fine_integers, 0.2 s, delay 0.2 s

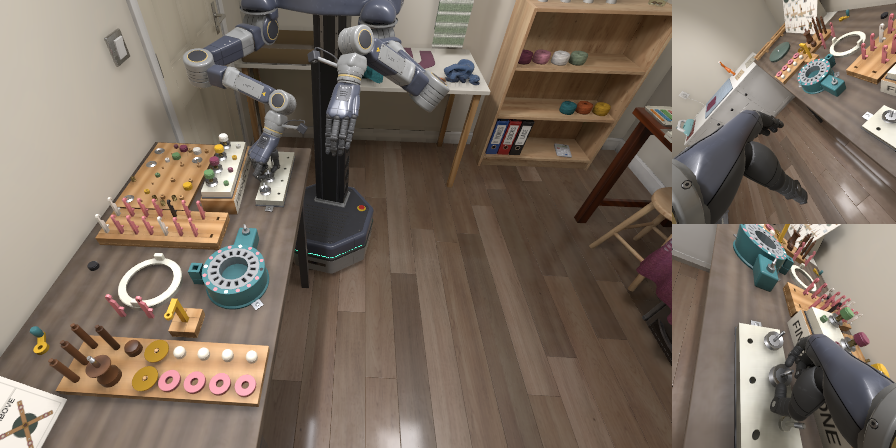R 527 -34 887, 0 0 -100, 93 -36 0, 16, tips 17 25 106, 17 68 107, 6 45 64, -10 42 58, -22 41 52. L 560 205 1097, 0 0 -100, -100 0 0, 96, tips 15 12 123, 21 -106 124, 4 -106 125, -13 -107 122, -28 -104 102. Base. Camera 1361 421 1629, -67 -18 -72, -27 96 1
52706,-3366,88707,25927,17691,-13,1645,1685,2489,10645,1712,6807,10739,623,4463,6417,-993,4173,5777,-2163,4111,5208,55952,20459,109671,22206,-22197,-20,9600,1509,1200,12309,2107,-10566,12423,400,-10619,12530,-1251,-10689,12154,-2811,-10438,10222,0,0,0

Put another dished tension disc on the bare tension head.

52738,-3375,88345,25926,17679,2,1283,1673,2728,10516,1714,6517,10619,625,4472,6419,-1042,4126,5841,-2128,4114,5195,55950,20464,109687,22207,-22198,-20,9600,1509,1200,12309,2107,-10566,12423,400,-10619,12530,-1251,-10689,12154,-2811,-10438,10221,1,13,-3
